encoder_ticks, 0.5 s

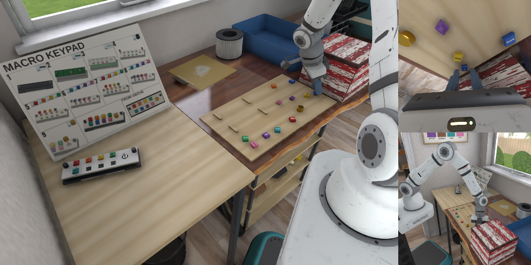R joints 63 45 106 -43 35 -56, 218 -509 37, -34 -20 -92, 50 -87 1, 26. Torso joints 483. Base. Camera 202 366 577, 37 -61 -70, -87 -49 -4
2768,2560,3259,1555,2444,1416,26,483,0,0,2048

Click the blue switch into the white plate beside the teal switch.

2768,2571,3256,1547,2437,1426,26,483,0,0,2048
